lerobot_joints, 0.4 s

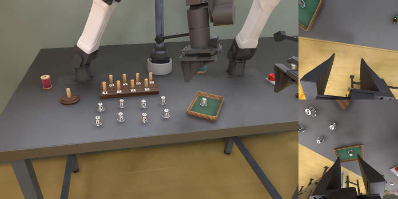R joints 61 30 71 68 91 0, 260 56 98, 11 17 -98, -87 49 -1, 50. L joints -1 23 78 78 88 0, 396 296 115, 2 -4 -100, 0 100 -4, 75. Camera 937 -129 430, -85 8 -52, 9 100 0
{"right_j1.pos": 61.0, "right_j2.pos": 29.8, "right_j3.pos": 71.2, "right_j4.pos": 67.7, "right_j5.pos": 90.7, "right_j6.pos": 0.2, "right_grip.pos": 66, "left_j1.pos": -0.5, "left_j2.pos": 23.3, "left_j3.pos": 77.6, "left_j4.pos": 78.2, "left_j5.pos": 87.6, "left_j6.pos": -0.5, "left_grip.pos": 100}

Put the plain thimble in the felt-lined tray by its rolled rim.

{"done": true}
